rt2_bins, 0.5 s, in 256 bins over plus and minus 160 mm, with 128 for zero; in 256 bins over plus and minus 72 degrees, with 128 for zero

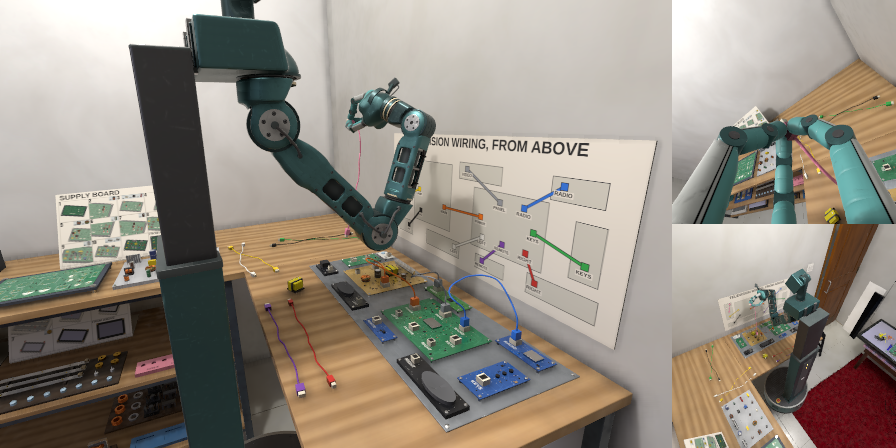R 392 172 1295, -12 97 -19, 28 -15 -95, 4, tips 0 -6 150, 12 7 152, -10 6 151. Base. Camera -102 -752 1294, 40 87 -28, 90 -43 -5

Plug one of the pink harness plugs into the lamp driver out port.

0 129 126 128 128 128 128 216 128 128 128 128 128 128 128 128 128 140 129 148
